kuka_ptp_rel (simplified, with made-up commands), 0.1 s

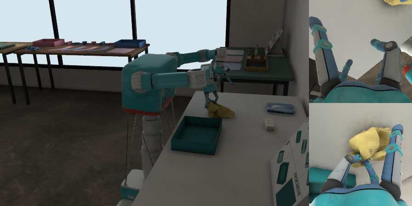R joints 99 24 -78 100 -93 84 -69, 399 27 83, 15 2 -99, 96 -24 14, 0, tips 0 0 122, 85 0 118, 0 13 120, -83 0 119. L joints 64 70 -41 118 -81 96 -27, 405 261 127, -1 -17 -99, 3 -98 17, 65, tips 0 39 123, 93 0 111, 0 -40 123, -90 0 114. Torso joints 349. Base. Camera 699 -1791 781, -33 88 -35, 94 34 -4

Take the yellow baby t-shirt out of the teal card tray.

R: PTP_REL {A1 -0.58, A2 -0.46, A3 -0.55, A4 1.04, A5 -0.26, A6 -0.13, A7 1.29}
L: GRIP(65.6)
